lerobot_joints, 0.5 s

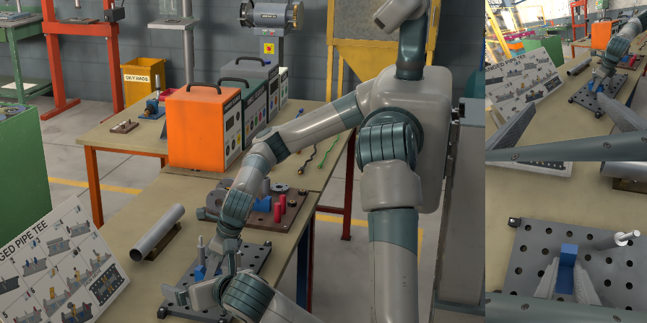R joints 61 5 -96 98 -139 88 96, 534 89 33, 34 -1 -94, -1 -100 0, 28. L joints -14 30 48 124 -83 87 -44, 428 425 261, 65 -65 -41, -71 -71 0, 128. Torso joints 846. Base. Camera -8 1430 986, 29 -88 -38, -95 -31 -1
{"right_j1.pos": 61.2, "right_j2.pos": 5.5, "right_j3.pos": -95.6, "right_j4.pos": 98.0, "right_j5.pos": -139.3, "right_j6.pos": 88.5, "right_j7.pos": 96.5, "right_grip.pos": 22, "left_j1.pos": -13.8, "left_j2.pos": 30.4, "left_j3.pos": 48.4, "left_j4.pos": 123.6, "left_j5.pos": -83.5, "left_j6.pos": 87.4, "left_j7.pos": -44.2, "left_grip.pos": 100, "t1.pos": 845.7, "forward.pos": 0.0, "left.pos": 0.0, "turn_left.pos": 0.0}

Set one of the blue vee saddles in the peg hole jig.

{"right_j1.pos": 60.5, "right_j2.pos": 5.4, "right_j3.pos": -96.1, "right_j4.pos": 97.2, "right_j5.pos": -140.2, "right_j6.pos": 87.7, "right_j7.pos": 96.4, "right_grip.pos": 0, "left_j1.pos": -13.8, "left_j2.pos": 30.4, "left_j3.pos": 48.4, "left_j4.pos": 123.6, "left_j5.pos": -83.5, "left_j6.pos": 87.4, "left_j7.pos": -44.3, "left_grip.pos": 100, "t1.pos": 846.0, "forward.pos": 0.0, "left.pos": -0.1, "turn_left.pos": 0.0}
